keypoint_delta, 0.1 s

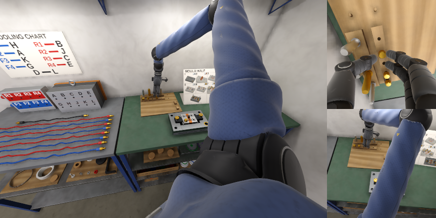R -62 542 847, -9 99 -6, -8 -7 -99, 20, tips 0 -22 177, 15 20 178, -15 20 178. Base. Head -44 40. Camera 609, 0 65 76, 100 0 0

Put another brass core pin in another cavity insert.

R501520500500501504499500495t500500500i500500500m500500500 B500500500 E500500
